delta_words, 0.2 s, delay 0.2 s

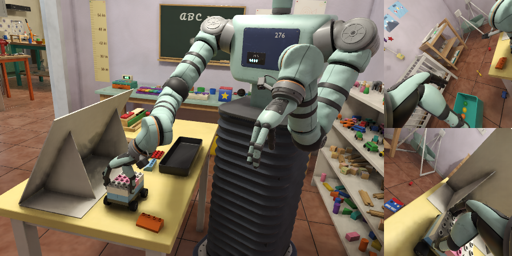R -175 394 598, -1 100 0, -96 -1 27, 57, tips 13 5 105, 18 75 105, 4 76 105. L 157 213 473, 0 100 0, 61 0 79, 81, tips 13 10 103, 18 -89 104, 3 -90 105. Base. Camera 457, 2 33 94, 100 -5 0

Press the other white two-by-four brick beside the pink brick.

R down 1 away 1 tipright 1 close 13t500499500i500501500m500501500 L left 2 down 1 near 1 tipaway 0 B500500500
